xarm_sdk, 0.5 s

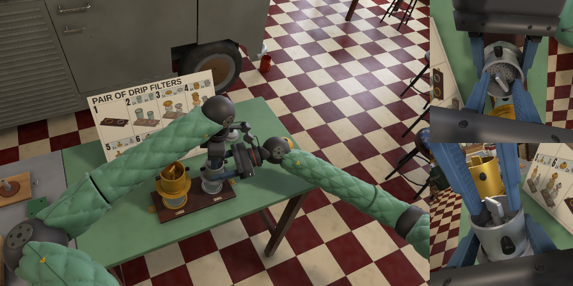R 713 156 121, 3 97 -26, 100 -3 0, 60. L 714 156 168, 0 1 -100, -98 19 0, 33. Base. Camera 178 324 945, 60 -19 -78, -23 -97 5
right.set_servo_cartesian([713.2, 155.9, 121.0, -179.9, -75.1, 88.4])
right.set_gripper_position(465)
left.set_servo_cartesian([714.3, 156.3, 167.7, 179.8, 0.3, -101.2])
left.set_gripper_position(253)
base.move(0.0, 0.0, 0.0)

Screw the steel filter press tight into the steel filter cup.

right.set_servo_cartesian([713.2, 155.9, 121.1, -180.2, -75.2, 88.6])
right.set_gripper_position(355)
left.set_servo_cartesian([713.9, 156.5, 167.9, 180.3, 0.3, -36.8])
